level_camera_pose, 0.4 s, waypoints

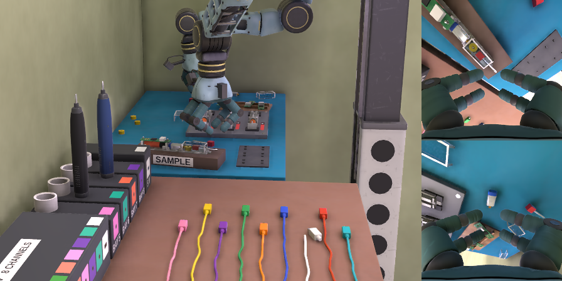R -29 485 1994, 17 98 7, -39 0 92, 24, tips 19 -20 109, 19 20 109, -19 20 109, -19 -20 109. L 2 452 1490, 0 100 0, 82 0 57, 22, tips 19 19 109, 19 -19 109, -19 -19 109, -19 19 109. Base. Camera 526, 0 30 95, 100 0 0
R493621749517598507461500592024t500500500i500500500m500500500r500500500 L501613623500600500582500557022t500500500i500500500m500500500r500500500 B500500500

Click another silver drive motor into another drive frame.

R493624748519598505479500598025t500500499i500501501m500501500r500499500 L501613623500600500583500556022t500501500
